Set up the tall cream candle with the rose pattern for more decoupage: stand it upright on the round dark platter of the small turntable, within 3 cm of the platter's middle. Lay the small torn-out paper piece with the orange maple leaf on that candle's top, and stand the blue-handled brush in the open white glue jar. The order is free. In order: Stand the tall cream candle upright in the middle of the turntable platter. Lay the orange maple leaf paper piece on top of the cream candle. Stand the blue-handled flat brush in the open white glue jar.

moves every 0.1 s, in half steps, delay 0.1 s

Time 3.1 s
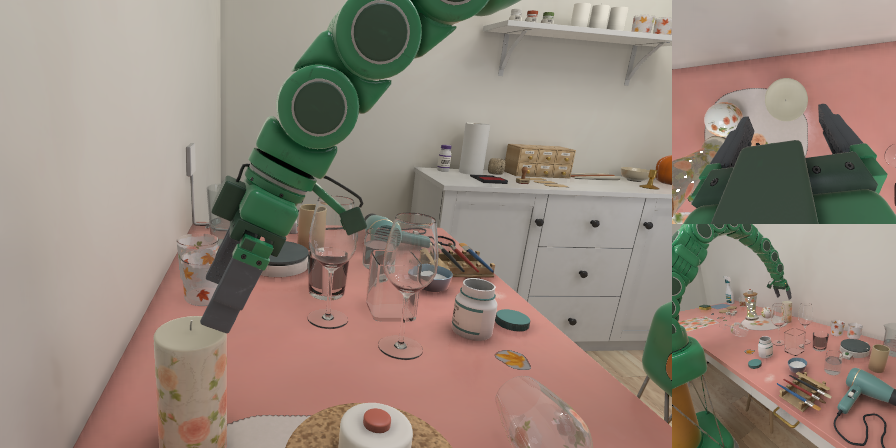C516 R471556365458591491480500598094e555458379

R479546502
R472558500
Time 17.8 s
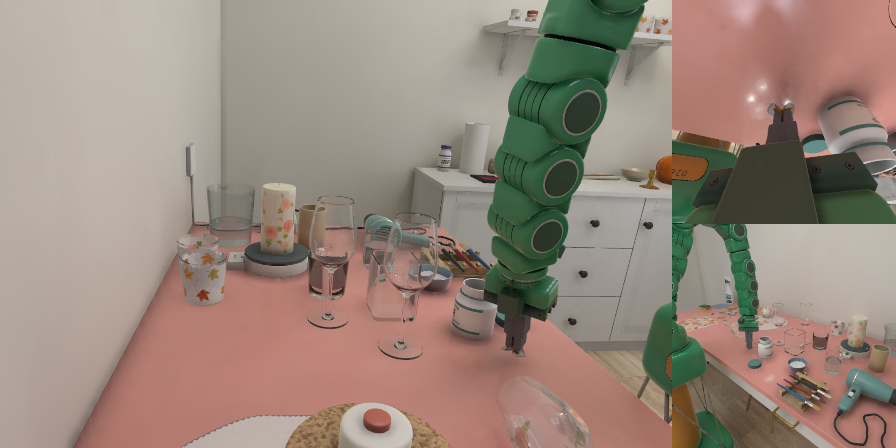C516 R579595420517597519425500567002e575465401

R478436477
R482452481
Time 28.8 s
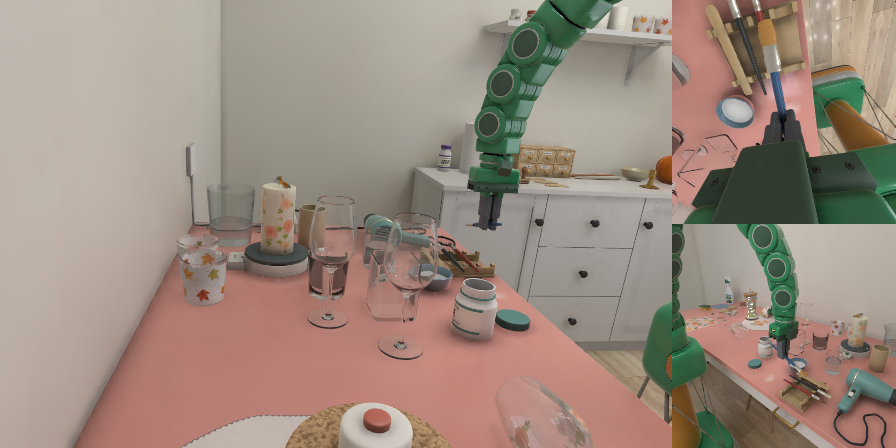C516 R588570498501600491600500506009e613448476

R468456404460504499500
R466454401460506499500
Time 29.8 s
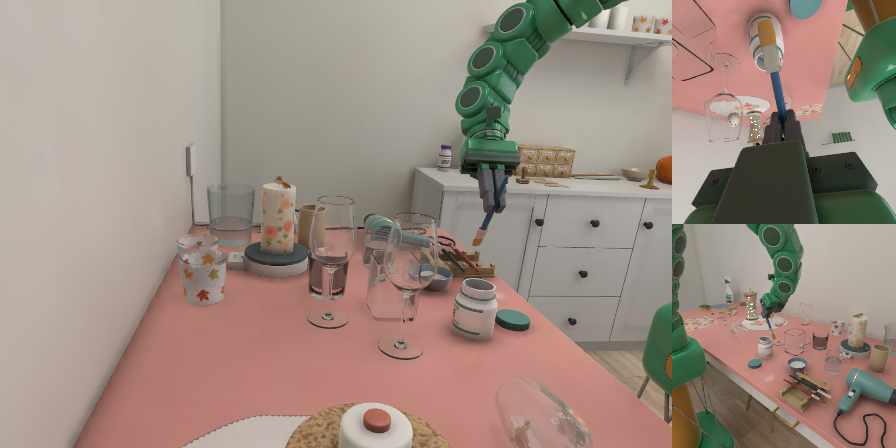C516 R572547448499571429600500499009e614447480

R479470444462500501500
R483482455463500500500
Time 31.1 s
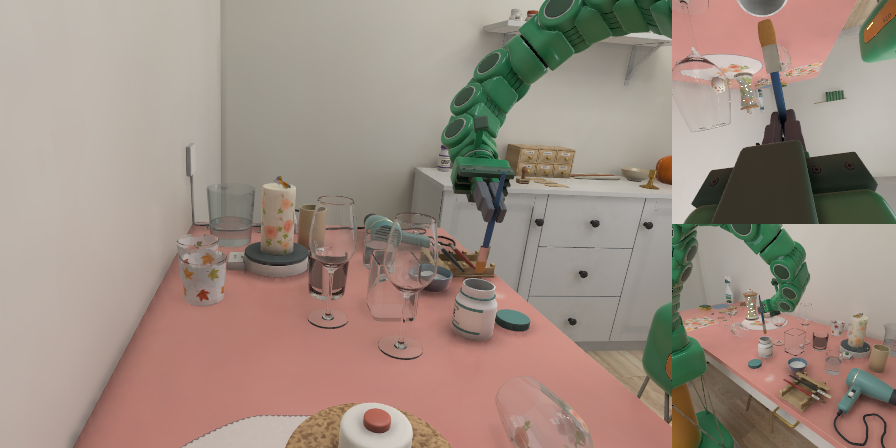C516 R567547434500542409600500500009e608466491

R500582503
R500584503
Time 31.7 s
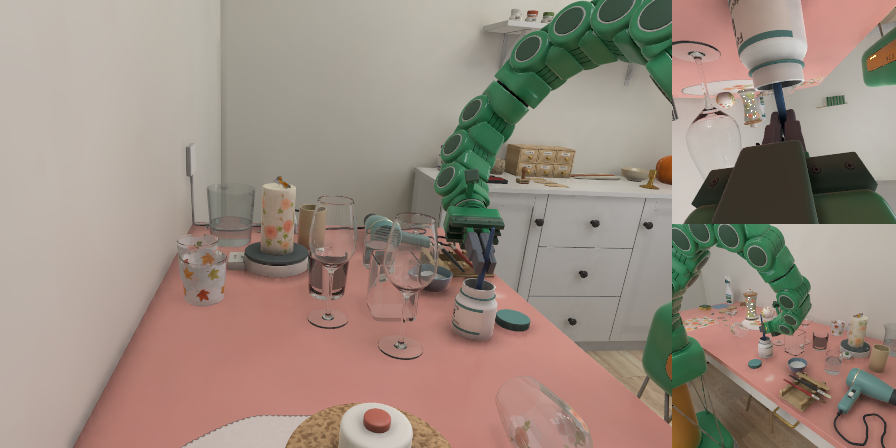C516 R567571435500542409600500500009e601484498

R500512497
R500504500500500500500
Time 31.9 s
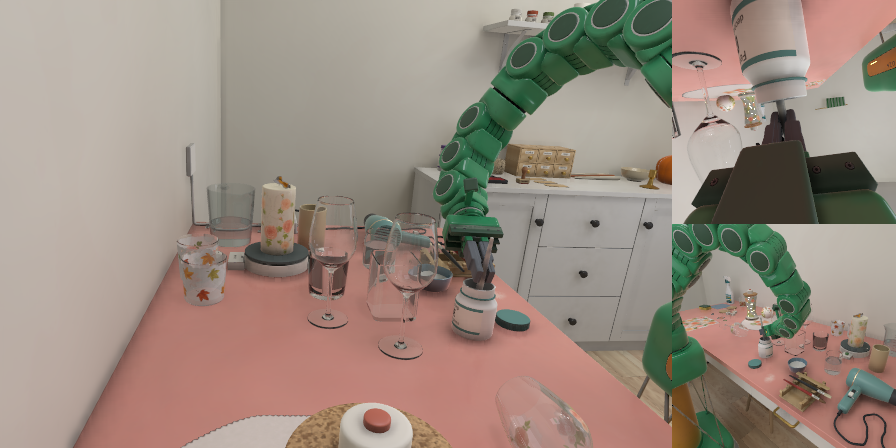C516 R567574435500542409600500501014e600487498

hold
hold
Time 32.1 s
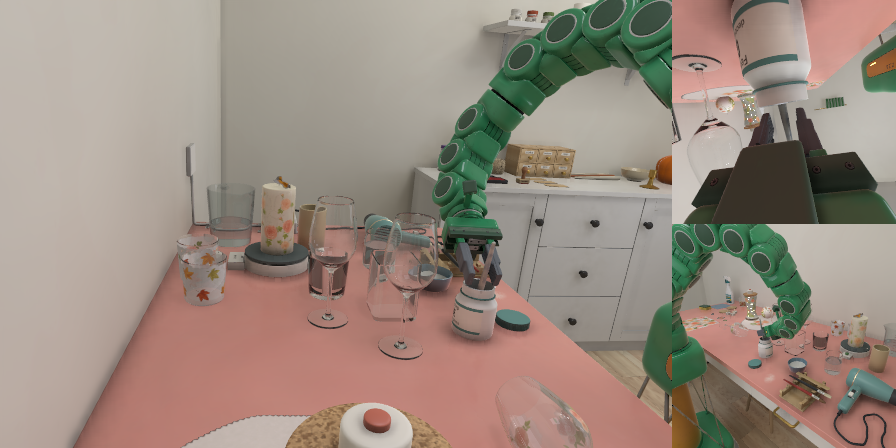C516 R567574435501542409600500501035e599487498

hold
R501492507
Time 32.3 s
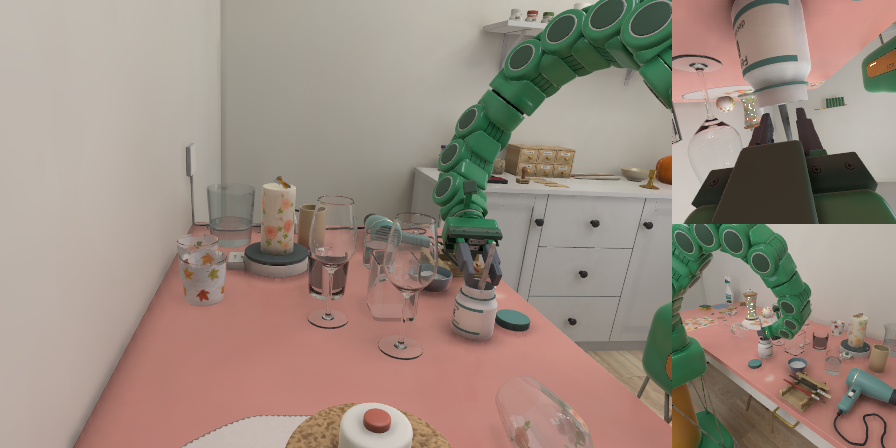C516 R567574435500542409600500501035e600487498

R501484520
R499472540
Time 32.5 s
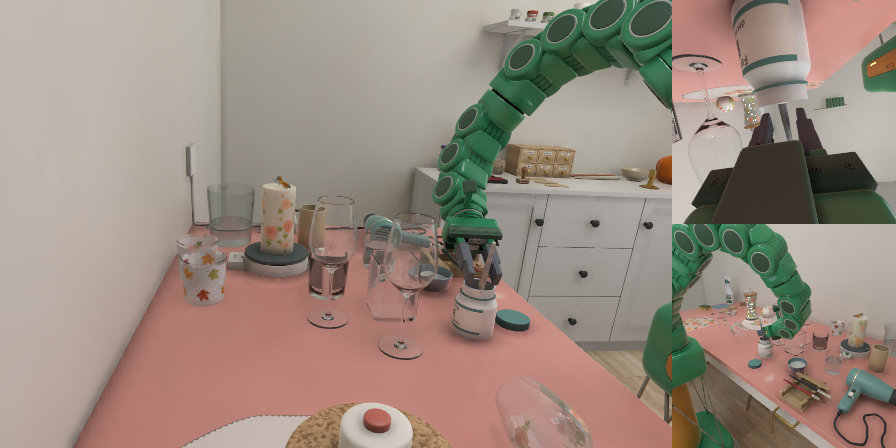C516 R567574435500542409600500500035e600487498

R500460552502500499500
R500442555506500500500
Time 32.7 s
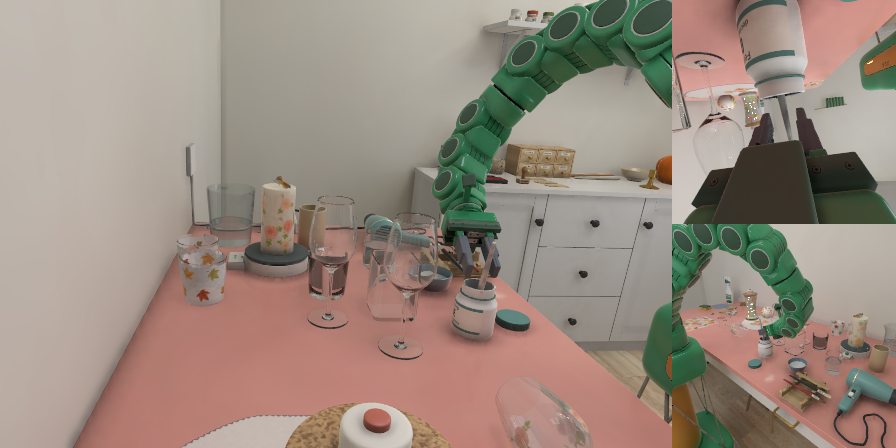C516 R567571439500542409600500500035e601484499

R500426552508500501500
R499422543511500501500
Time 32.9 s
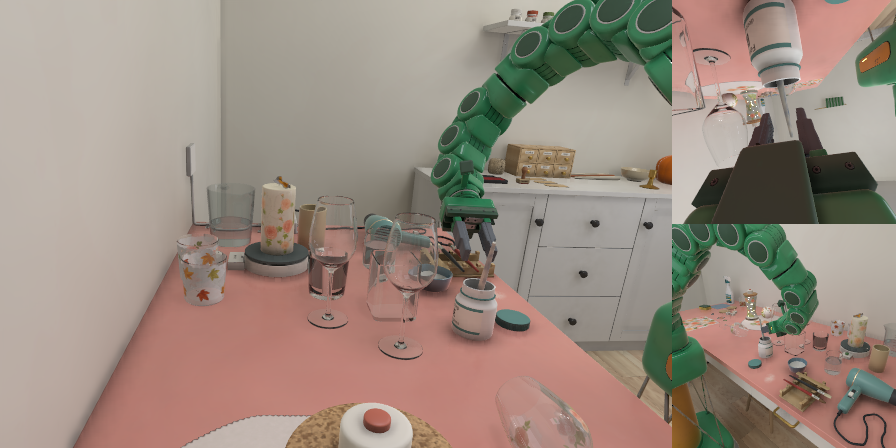C516 R567565445500544410600500500035e603479500

R499430530510500499500
R500448516507498499500
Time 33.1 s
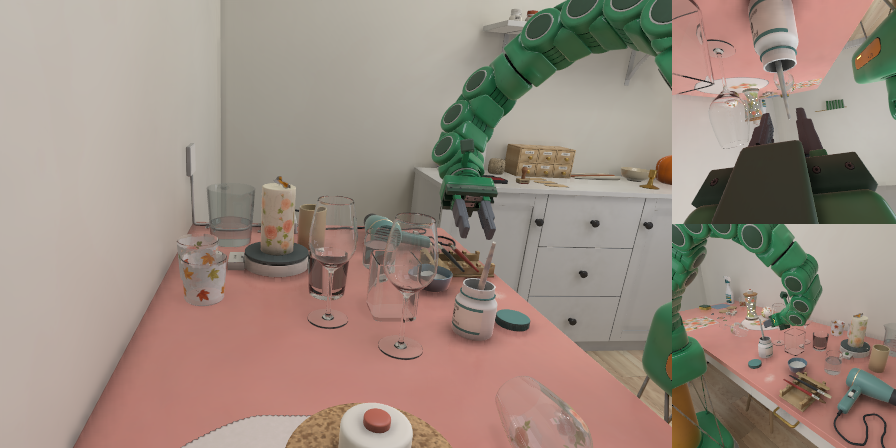C516 R567557451500548412600500500035e606471498

R502468509
R501484504503500500500
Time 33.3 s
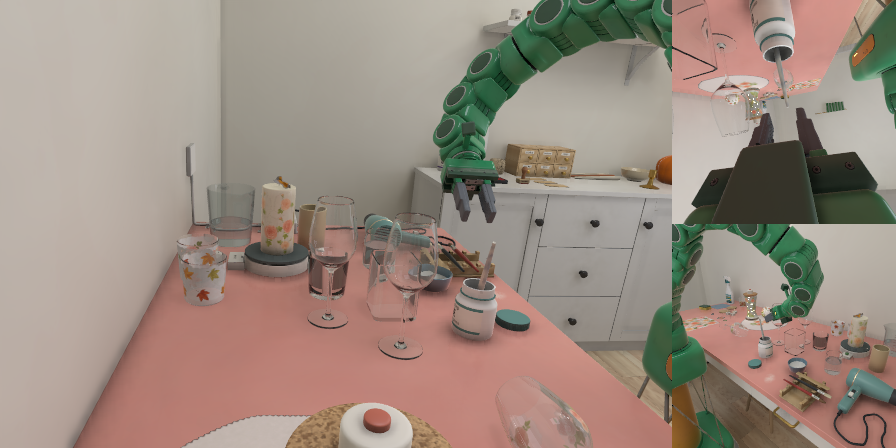C516 R567551453500551414600500500035e607465496

hold
hold
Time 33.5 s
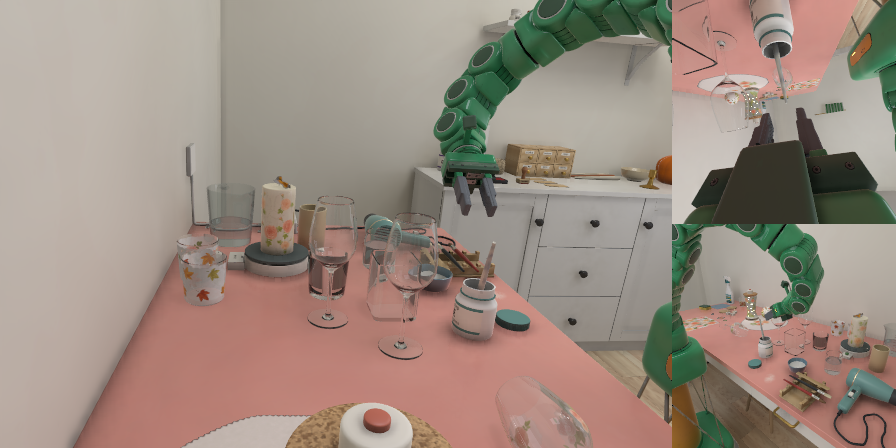C516 R567549453500552414600500500035e608463496

hold
hold
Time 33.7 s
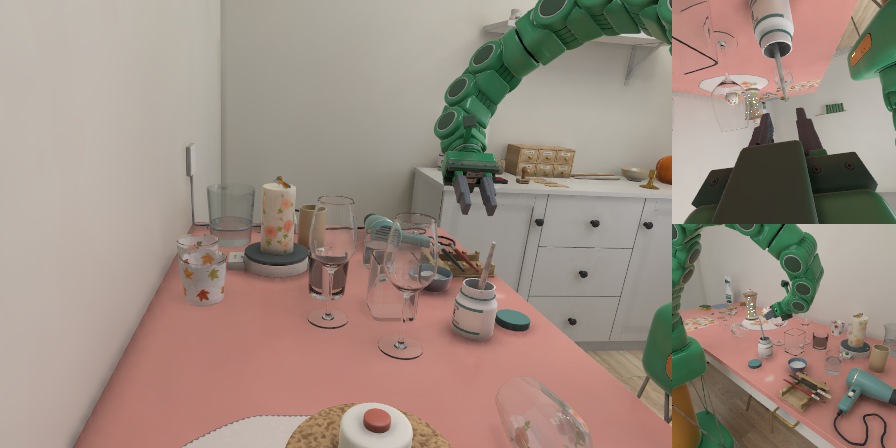C516 R567549453500552415600500500035e608463495

hold
hold
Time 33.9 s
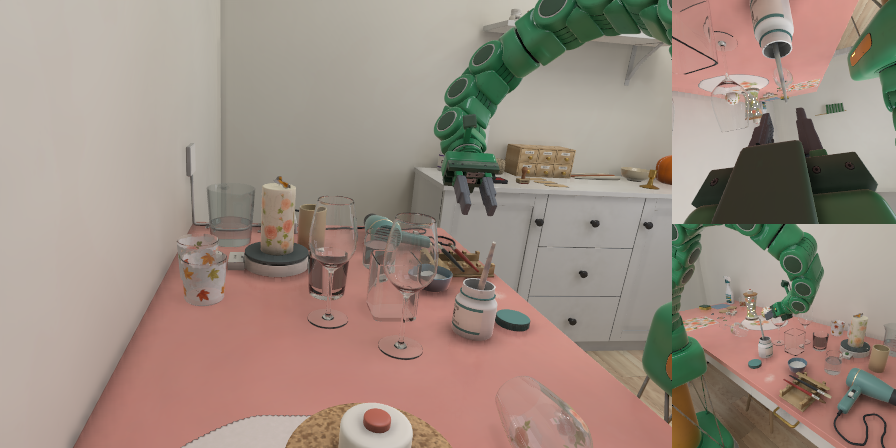C516 R567549453500552415600500500035e608463495

hold
hold
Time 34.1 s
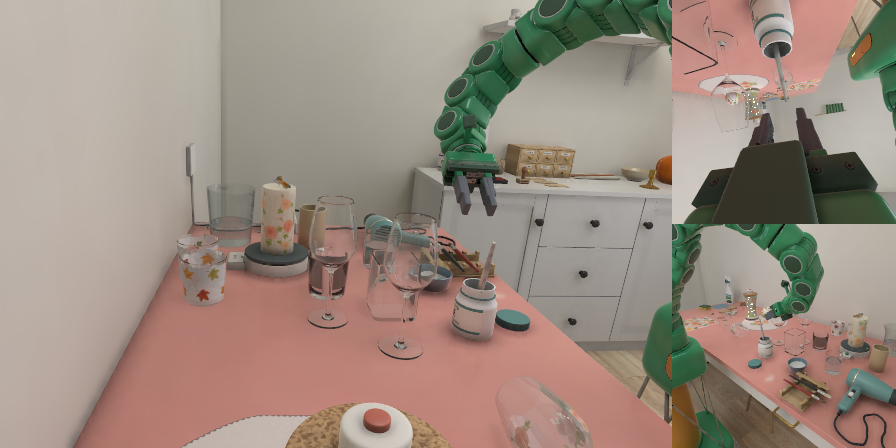C516 R567549453500552415600500500035e608463495

hold
hold
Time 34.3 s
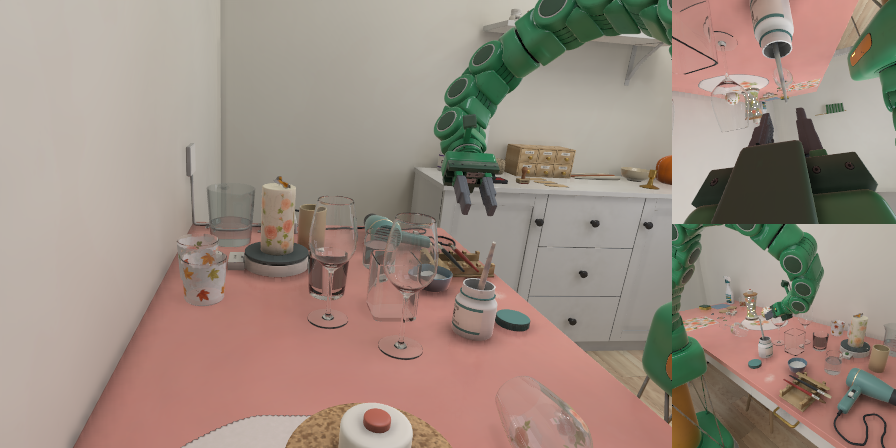C516 R567549453500552415600500500035e608463495

hold
hold
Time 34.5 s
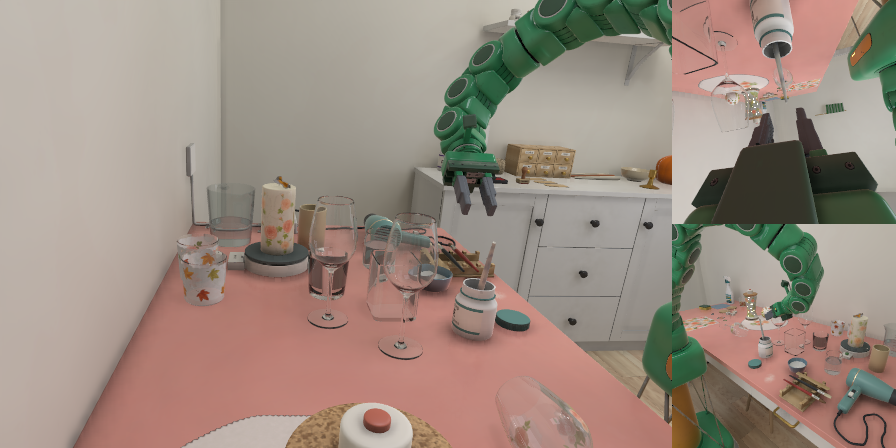C516 R567549453500552415600500500035e608463495

hold
hold
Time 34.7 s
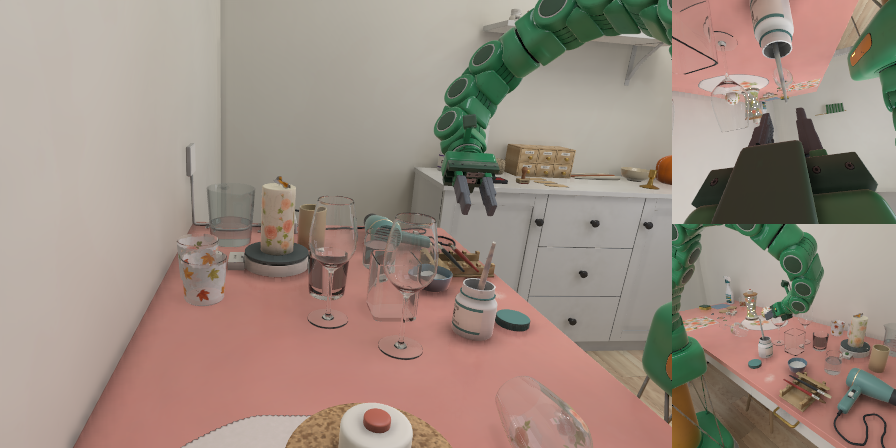C516 R567549453500552415600500500035e608463495

hold
hold
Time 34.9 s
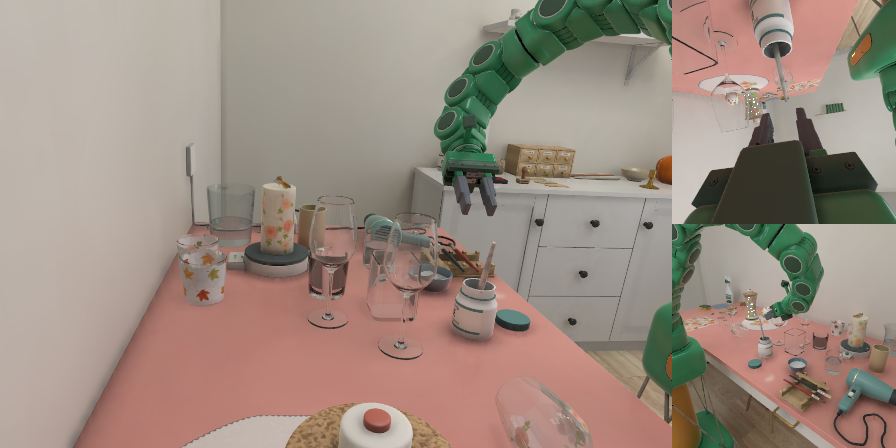C516 R567549453500552415600500500035e608463495

done
